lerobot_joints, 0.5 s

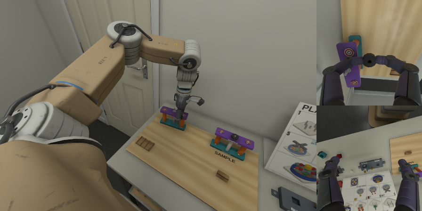R joints 145 29 -111 108 -83 46 74, 337 -231 308, 0 0 -100, 0 100 0, 126, tips 0 -74 146, 0 74 147. L joints 113 34 -119 86 -75 19 164, 447 317 121, 0 -1 -100, -91 -42 1, 20, tips 0 19 129, 0 -17 128. Torso joints 468. Base. Head 48 39. Camera 82 65 549, 52 58 -63, 75 -67 0
{"right_j1.pos": 144.9, "right_j2.pos": 28.6, "right_j3.pos": -110.5, "right_j4.pos": 108.4, "right_j5.pos": -83.4, "right_j6.pos": 45.5, "right_j7.pos": 73.8, "right_grip.pos": 100, "right_thumb_x.pos": 0.0, "right_thumb_y.pos": -74.4, "right_thumb_z.pos": 146.1, "right_index_x.pos": 0.0, "right_index_y.pos": 73.6, "right_index_z.pos": 146.7, "left_j1.pos": 113.5, "left_j2.pos": 33.9, "left_j3.pos": -118.6, "left_j4.pos": 85.7, "left_j5.pos": -75.0, "left_j6.pos": 19.3, "left_j7.pos": 164.4, "left_grip.pos": 15, "left_thumb_x.pos": 0.0, "left_thumb_y.pos": 18.7, "left_thumb_z.pos": 129.0, "left_index_x.pos": 0.0, "left_index_y.pos": -17.4, "left_index_z.pos": 128.4, "t1.pos": 467.6, "forward.pos": 0.0, "left.pos": 0.0, "turn_left.pos": 0.0, "pan.pos": 48.2, "tilt.pos": 38.6}

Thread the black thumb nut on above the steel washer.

{"right_j1.pos": 144.9, "right_j2.pos": 28.6, "right_j3.pos": -110.5, "right_j4.pos": 108.4, "right_j5.pos": -83.4, "right_j6.pos": 45.6, "right_j7.pos": 73.8, "right_grip.pos": 100, "right_thumb_x.pos": 0.0, "right_thumb_y.pos": -74.4, "right_thumb_z.pos": 146.1, "right_index_x.pos": 0.0, "right_index_y.pos": 73.6, "right_index_z.pos": 146.8, "left_j1.pos": 114.7, "left_j2.pos": 31.6, "left_j3.pos": -124.9, "left_j4.pos": 65.0, "left_j5.pos": -78.0, "left_j6.pos": 26.8, "left_j7.pos": 162.7, "left_grip.pos": 4, "left_thumb_x.pos": 0.0, "left_thumb_y.pos": -4.2, "left_thumb_z.pos": 113.4, "left_index_x.pos": 0.0, "left_index_y.pos": 15.9, "left_index_z.pos": 104.0, "t1.pos": 467.6, "forward.pos": 0.0, "left.pos": 0.1, "turn_left.pos": 0.0, "pan.pos": 48.2, "tilt.pos": 38.6}
